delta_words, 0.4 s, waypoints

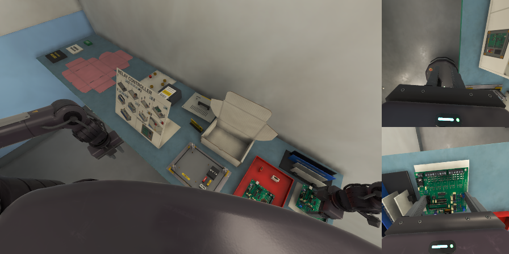R 546 698 36, 0 100 0, -64 0 -77, 94. L -334 594 229, 0 100 0, 73 0 69, 30. Base. Head 10 58. Camera 742, 0 85 53, 100 0 0

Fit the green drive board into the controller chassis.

R left 14 up 69 away 4 tipaway 0 close 10 L right 0 B500500500 E500500
